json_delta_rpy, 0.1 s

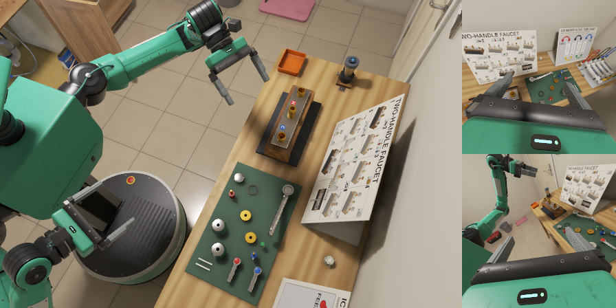R 389 -53 1180, 27 90 -35, 91 -36 -23, 110. L 568 352 1209, 71 -41 -57, -47 -88 4, 110. Base. Camera 798 -145 1937, -24 38 -90, 91 40 -7

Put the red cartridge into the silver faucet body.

{"left": {"position": {"x": 3.7, "y": -20.6, "z": -13.7}, "rotation": {"roll": -0.5, "pitch": 3.0, "yaw": 1.3}}}
